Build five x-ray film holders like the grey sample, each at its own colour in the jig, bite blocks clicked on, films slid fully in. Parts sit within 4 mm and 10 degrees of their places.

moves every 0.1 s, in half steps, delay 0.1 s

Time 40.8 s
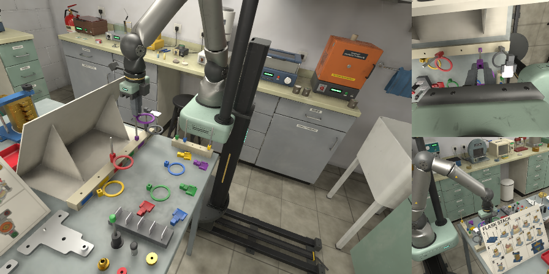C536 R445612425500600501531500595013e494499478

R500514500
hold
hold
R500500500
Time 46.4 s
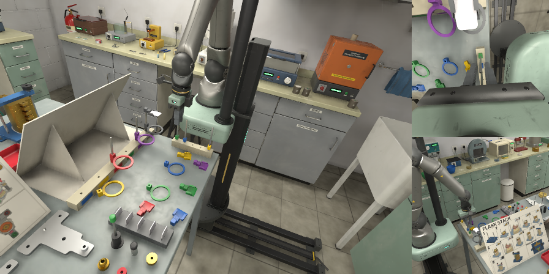C536 R483623435500600500532500595018e508494487

hold
hold
R500500500500500500482
hold
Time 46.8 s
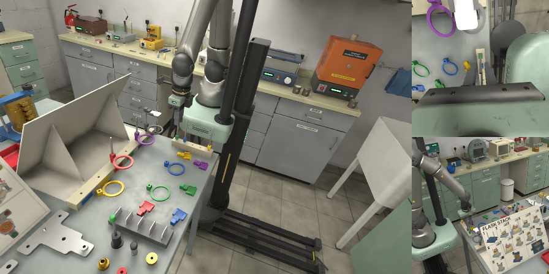C536 R483623435500600500532500595018e508494486

hold
hold
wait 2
R500486500
R500470500
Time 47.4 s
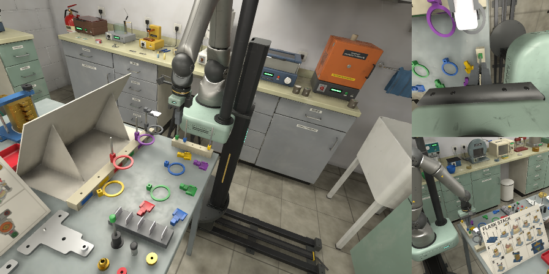C536 R483623435500600500532500595004e508494486

R500458500
R496452492
R480454471
R462460446
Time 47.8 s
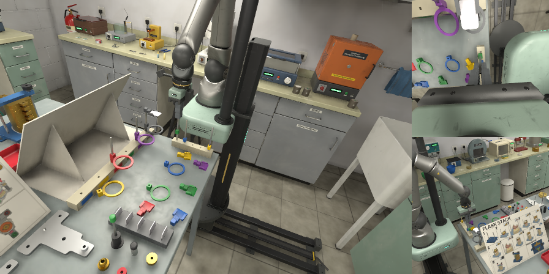C536 R483615434500600500532500595004e513493492

R444472426
R430484417
R416498419e445526428
R407510429e444530430
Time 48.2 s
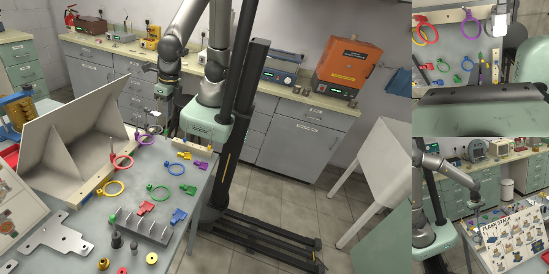C536 R471608419500600500532500595004e505495483

R403518449
R399524466
R412524487
R430522501
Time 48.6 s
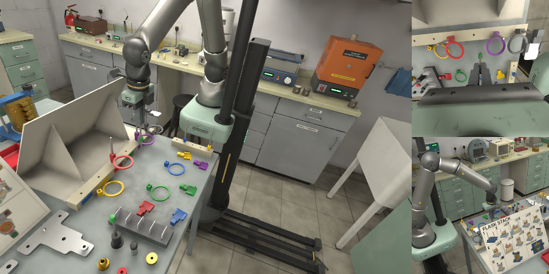C536 R450611407500600501532499595004e492502470

R454514507
R473510506
R488504505
hold
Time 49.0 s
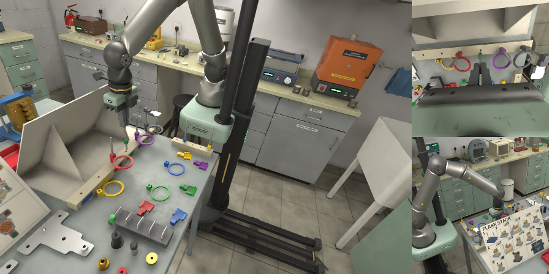C536 R438615408500600500532500595004e485506467

R500500500
hold
hold
R500504500
R500508500
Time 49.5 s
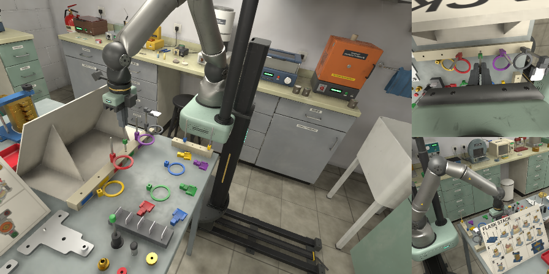C536 R438615408500600500532500595004e485506467

R500512500
R500514500
R500510500
hold
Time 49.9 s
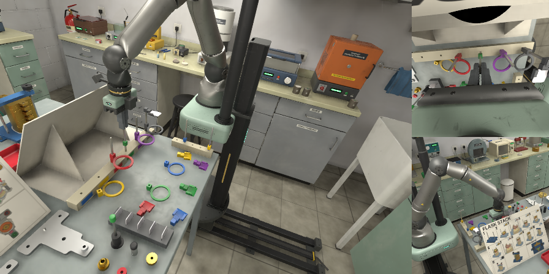C536 R438618408500600500532500595004e484507466

hold
R500508500
R500518500
R500520500
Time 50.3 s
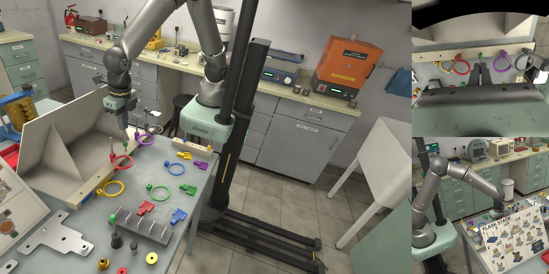C536 R438619408500600500532500595004e484507466

R500518500
R500514500
R500508500
hold
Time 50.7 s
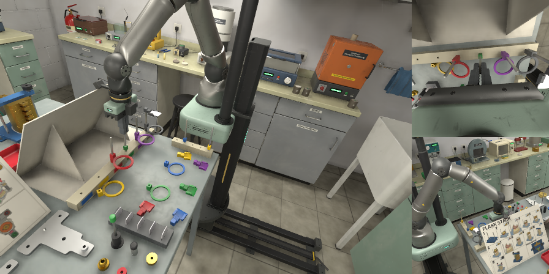C536 R438623408500600500532500595004e483508464

R500500500
hold
hold
R500500500500500500514
hold
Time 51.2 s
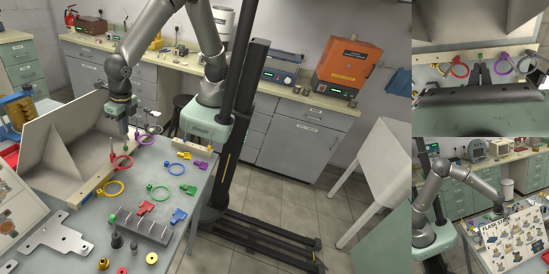C536 R438623408500600500532500595005e482508464

hold
hold
hold
hold
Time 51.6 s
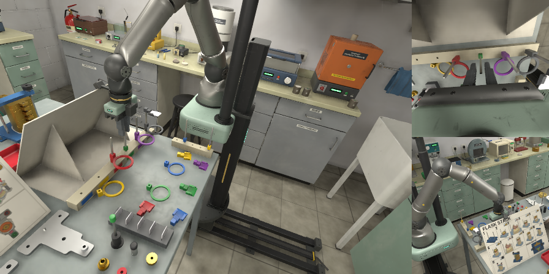C536 R438623408500600500532500595018e482509464

hold
hold
hold
R514500494
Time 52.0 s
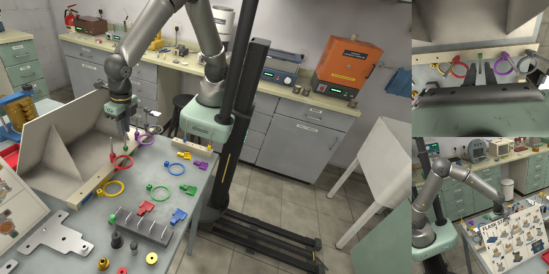C536 R438623408500600500532500595018e482509464

R535500490
R562496484
R586490481
R603478484
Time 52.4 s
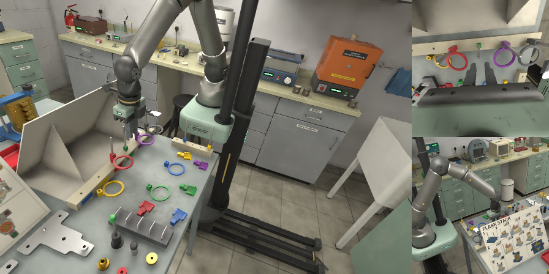C536 R448623405500600500532500595018e486507464

R609466494
R602452515
R591440537
R573438563
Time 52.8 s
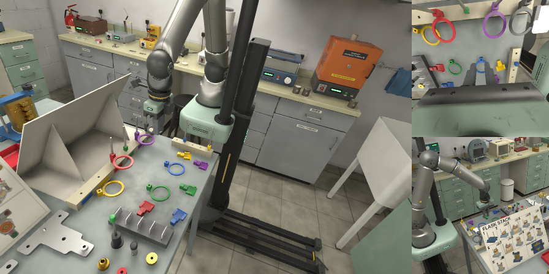C536 R471614406499600500532500595018e499500470

R556446581501500498500
R546472586
R544500581
R541526563
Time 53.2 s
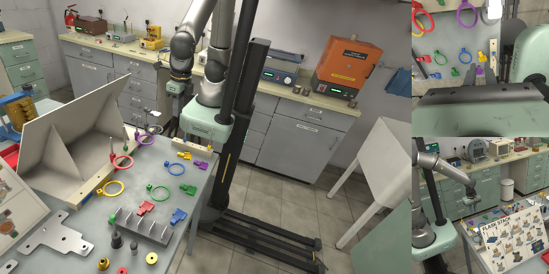C536 R484605423500600499532501595018e512493489

R537540543
R528534524
R517522512
R509510505
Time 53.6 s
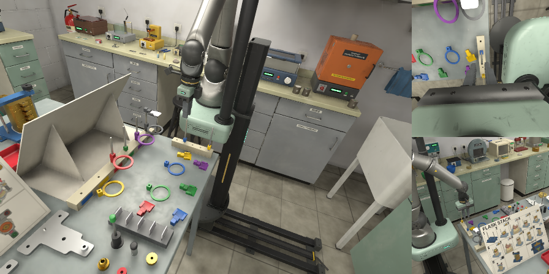C536 R491612432500600500532500595018e515492495

hold
hold
hold
R500510500
R500522500
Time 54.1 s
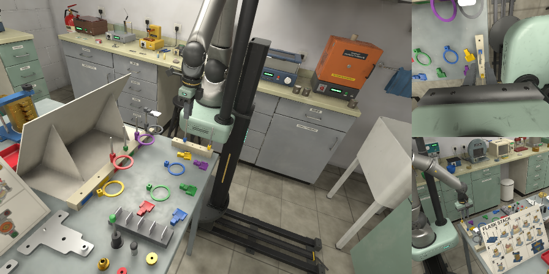C536 R492613432500600500532500595018e515492494

R498532499
R500536500
R500532500
R500524500
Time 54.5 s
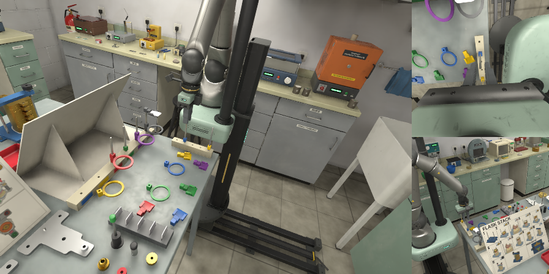C536 R492619432500600500532500595018e512493489

R500516500
R500508500
R500504500
hold
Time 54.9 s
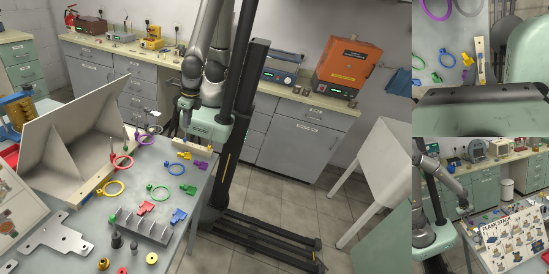C536 R492623432500600500532500595018e510494486

hold
R500500500500500500482
hold
hold
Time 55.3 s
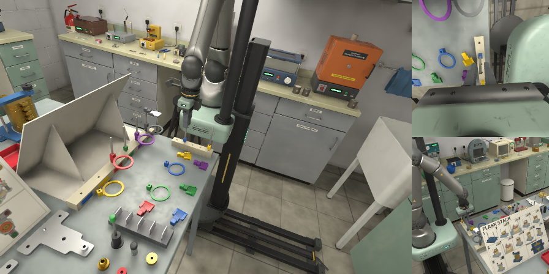C536 R492623432500600500532500595005e510494486

hold
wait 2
R500484500
R500468500
R499452497
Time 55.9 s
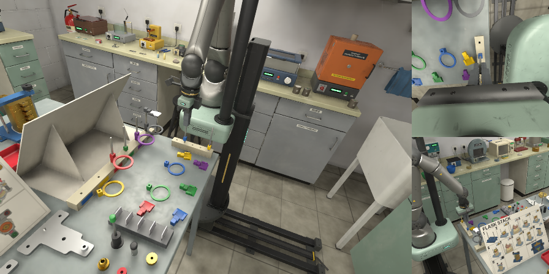C536 R492621432500600500532500595004e511494487

R493444489
R473444464
R453452435
R437468413
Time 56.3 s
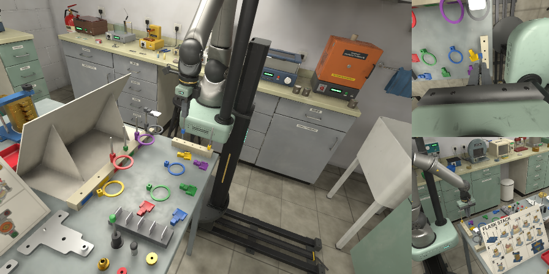C536 R488609426500600500532500595004e514493493

R429480404
R424490401e452526420
R422498400
R424504401
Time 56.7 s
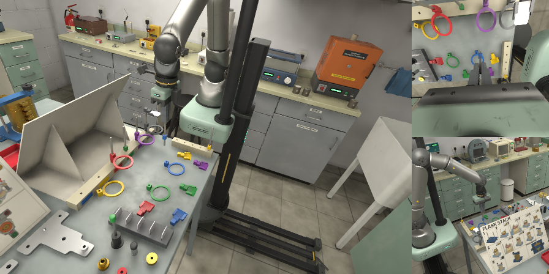C536 R472605405500600501532499595004e504497477

R420508402
R419510403
R419514403
R419516405
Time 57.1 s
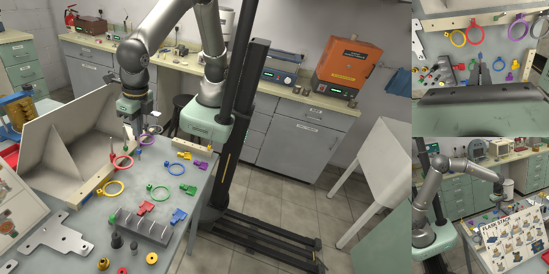C536 R454607384500600501532499595004e492508459

R416518407
R414520412
R414524421
R421524438
